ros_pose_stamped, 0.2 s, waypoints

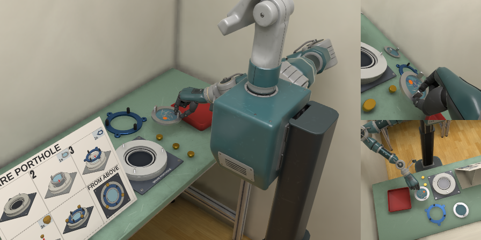R 480 -248 103, 39 13 -91, 86 32 41, 2, tips 16 34 124, 17 55 125, 7 45 63, -10 42 56, -22 42 51. Base. Camera -365 870 1112, 48 -64 -60, -78 -62 3
pose: {position: {x: 0.4802, y: -0.2478, z: 0.1025}, orientation: {x: 0.560, y: 0.802, z: 0.169, w: 0.122}}
gripper: {position: 0.0015}
thumb: {thumb_x: 0.0156, thumb_y: 0.0336, thumb_z: 0.1243}
index: {index_x: 0.0169, index_y: 0.0551, index_z: 0.1255}
middle: {middle_x: 0.0065, middle_y: 0.0450, middle_z: 0.0632}
ring: {ring_x: -0.0103, ring_y: 0.0421, ring_z: 0.0558}
little: {little_x: -0.0218, little_y: 0.0416, little_z: 0.0508}
base: {forward: 0.0000, left: 0.0000, turn_left: 0.000}

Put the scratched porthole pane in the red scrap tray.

pose: {position: {x: 0.4815, y: -0.2776, z: 0.1041}, orientation: {x: 0.647, y: 0.732, z: 0.158, w: 0.142}}
gripper: {position: 0.0000}
thumb: {thumb_x: 0.0178, thumb_y: 0.0455, thumb_z: 0.1204}
index: {index_x: 0.0183, index_y: 0.0446, index_z: 0.1215}
middle: {middle_x: 0.0065, middle_y: 0.0450, middle_z: 0.0631}
ring: {ring_x: -0.0103, ring_y: 0.0431, ring_z: 0.0558}
little: {little_x: -0.0213, little_y: 0.0416, little_z: 0.0506}
